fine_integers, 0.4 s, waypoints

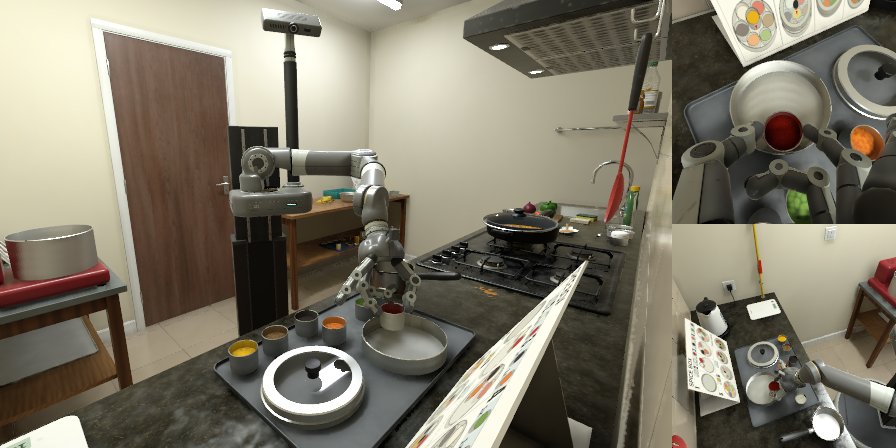R 710 190 75, 63 -12 -77, -16 -99 2, 50, tips 0 -39 176, 30 126 155, 0 35 179, -30 -25 119. Camera 1299 -174 419, -91 35 -22, 36 93 0
70993,18993,7508,28768,-2165,10401,5022,0,-3887,17591,3034,12583,15532,0,3465,17880,-3034,-2522,11899

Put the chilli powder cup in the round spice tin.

71022,18990,5706,28760,-2157,10418,3528,0,-2980,17408,3034,12586,15527,0,2318,17613,-3034,-2485,11857
